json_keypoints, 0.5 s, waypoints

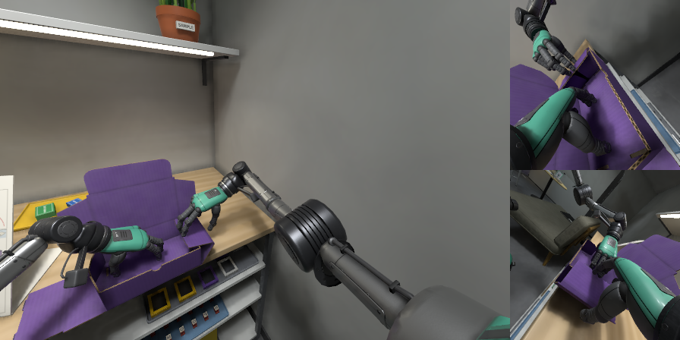R 626 -104 74, 1 36 -93, -23 91 35, 75, tips 15 2 124, 24 91 126, 6 92 125, -9 41 66, -21 39 59. L 607 59 23, 21 2 -98, -21 98 -2, 83, tips 15 3 124, 24 -96 126, 6 -96 125, -10 -40 67, -21 -39 59. Base. Head -26 17. Camera 151 -41 490, 81 -42 -42, -43 -90 6
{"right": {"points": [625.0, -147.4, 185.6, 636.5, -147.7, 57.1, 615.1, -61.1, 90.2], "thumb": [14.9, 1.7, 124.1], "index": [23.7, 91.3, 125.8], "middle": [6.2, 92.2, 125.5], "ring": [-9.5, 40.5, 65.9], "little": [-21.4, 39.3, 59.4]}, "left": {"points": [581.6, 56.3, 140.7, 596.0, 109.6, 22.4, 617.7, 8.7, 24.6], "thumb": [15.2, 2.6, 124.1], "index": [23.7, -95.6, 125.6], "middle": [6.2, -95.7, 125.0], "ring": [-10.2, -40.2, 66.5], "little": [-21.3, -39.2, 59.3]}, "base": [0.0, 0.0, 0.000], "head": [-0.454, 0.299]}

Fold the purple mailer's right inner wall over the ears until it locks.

{"right": {"points": [625.4, -147.9, 182.1, 636.3, -148.1, 54.3, 616.0, -64.9, 84.7], "thumb": [15.1, 2.3, 124.1], "index": [23.7, 90.3, 125.8], "middle": [7.2, 85.7, 125.2], "ring": [-9.5, 40.6, 66.0], "little": [-21.2, 39.3, 59.7]}, "left": {"points": [581.5, 56.4, 125.4, 596.0, 109.7, 7.0, 617.7, 8.7, 9.3], "thumb": [15.0, 2.6, 124.0], "index": [23.8, -96.3, 124.9], "middle": [6.2, -95.8, 125.0], "ring": [-10.4, -39.6, 66.8], "little": [-20.9, -39.1, 59.3]}, "base": [0.0, 0.1, 0.000]}
